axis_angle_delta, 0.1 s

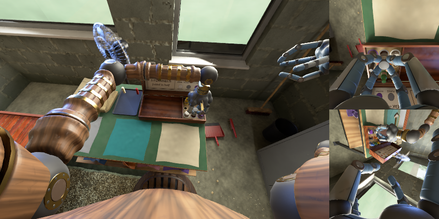R 609 -503 1243, 17 81 -56, 67 33 67, 40, tips 0 -30 179, 146 0 157, 0 30 179, -146 0 157. L 544 -164 948, 0 -1 -100, -70 71 0, 27, tips 0 23 178, 23 -1 179, 0 -23 178, -23 0 179. Camera 105 -1 1629, 53 4 -85, 7 -100 0

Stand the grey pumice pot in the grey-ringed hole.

right position: 0.0 0.0 0.0; gripper: 4.0; index: 0.0 0.0 0.1; middle: 0.0 0.0 0.0; ring: 0.0 0.0 0.0
left position: 0.0 0.0 -0.2; gripper: 1.2; thumb: 0.0 -0.7 -0.4; index: -1.2 -0.1 -0.6; middle: 0.0 1.1 -0.5; ring: 1.3 0.0 -0.7
